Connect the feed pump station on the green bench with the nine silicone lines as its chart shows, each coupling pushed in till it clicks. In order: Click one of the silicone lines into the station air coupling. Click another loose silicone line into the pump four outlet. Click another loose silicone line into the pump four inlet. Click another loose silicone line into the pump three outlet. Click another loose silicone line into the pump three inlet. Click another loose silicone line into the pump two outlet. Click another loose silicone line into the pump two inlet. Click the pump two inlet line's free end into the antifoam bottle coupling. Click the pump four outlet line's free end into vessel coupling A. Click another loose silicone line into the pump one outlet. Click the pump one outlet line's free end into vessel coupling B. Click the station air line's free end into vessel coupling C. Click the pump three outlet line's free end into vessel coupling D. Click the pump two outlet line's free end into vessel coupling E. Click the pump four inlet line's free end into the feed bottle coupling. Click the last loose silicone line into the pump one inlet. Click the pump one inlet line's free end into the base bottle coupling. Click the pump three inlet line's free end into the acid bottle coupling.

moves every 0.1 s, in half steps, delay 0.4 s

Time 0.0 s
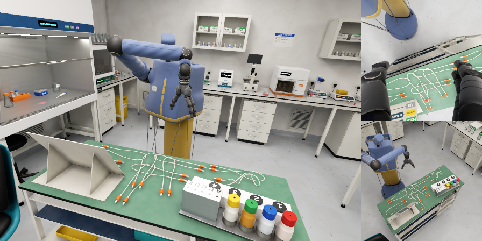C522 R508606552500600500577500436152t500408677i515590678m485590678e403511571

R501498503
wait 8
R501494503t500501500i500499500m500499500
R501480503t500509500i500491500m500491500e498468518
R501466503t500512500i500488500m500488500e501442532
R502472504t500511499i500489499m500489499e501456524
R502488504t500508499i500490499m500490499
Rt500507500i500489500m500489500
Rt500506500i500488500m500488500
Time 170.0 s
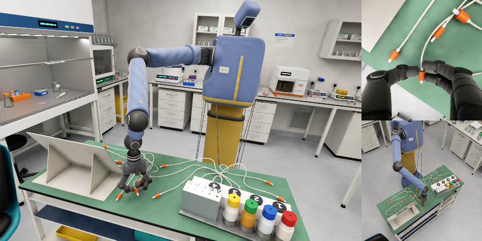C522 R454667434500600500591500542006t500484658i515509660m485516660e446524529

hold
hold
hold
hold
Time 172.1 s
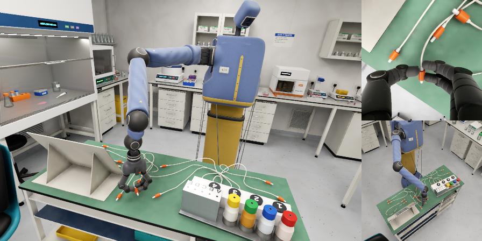C522 R453667434500600500591500542006t500484658i515509660m485516660e446524529

hold
hold
hold
hold
hold
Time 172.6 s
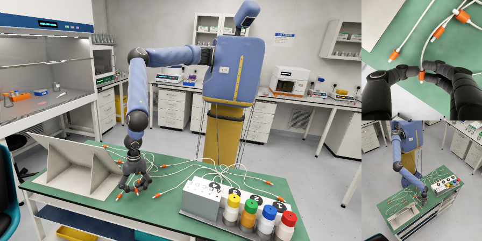C522 R453667434500600500591500542006t500484658i515509660m485516660e446524529

hold
hold
hold
hold
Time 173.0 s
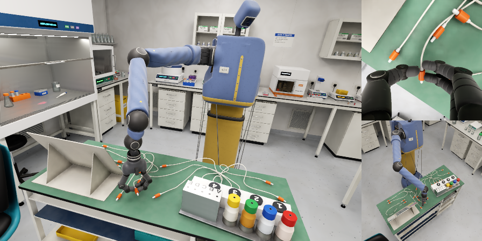C522 R453667434500600500591500542006t500484658i515509660m485516660e446524529

hold
hold
hold
hold
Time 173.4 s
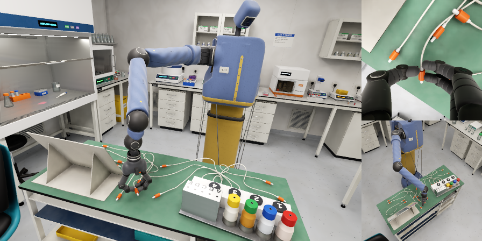C522 R453667434500600500591500542006t500484658i515509660m485516660e446524529

hold
hold
hold
hold
hold
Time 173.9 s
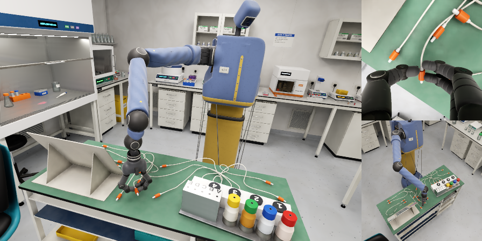C522 R453667434500600500591500542006t500484658i515509660m485516660e446524529

hold
hold
hold
R503478502
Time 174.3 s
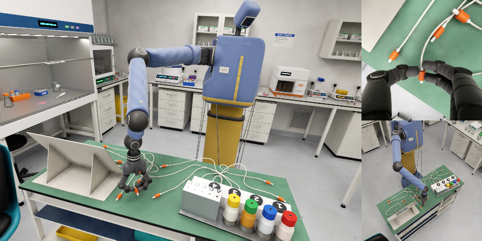C522 R453667434500600500591500542006t500484658i515509660m485516660e446524529

R504456505497502501500
R506426516490508501500t500511494i500490495m500490496
R510406533483514501500e435446570
R513398539474516500500e423442593
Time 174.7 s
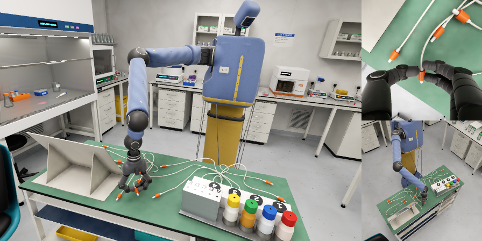C522 R453667434500600500591500542006t500484658i515509660m485516660e446524529

R516404541466514497500t500513493i500488493m500488494e420456608
R518408542464514496500t500515491i500486492m500486493e423470619
R518398545463516498500e428474625
R521388549469518499500e442472615
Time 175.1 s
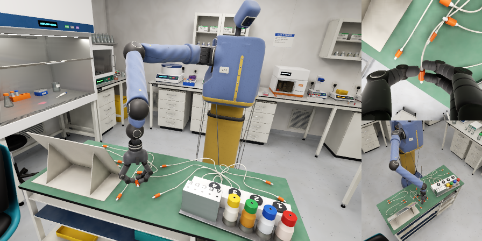C522 R454654437499600493593503537006t500484658i515509660m485515660e436515539

R523386553483518501500t500515491e465468580
R524386551494518501500e482458553
R522386547499518502500e491450540
R521388549499518502500e495450537
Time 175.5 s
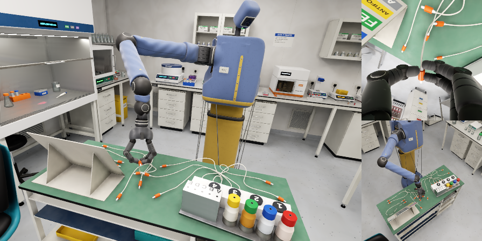C522 R458633445498594467596511524005t500484658i515509660m485515660e420505564

R521386552500518500500e498448537
R520392551500518500500e498456532
R518406542500516500500e500460526
R514422533500512500500e506452520
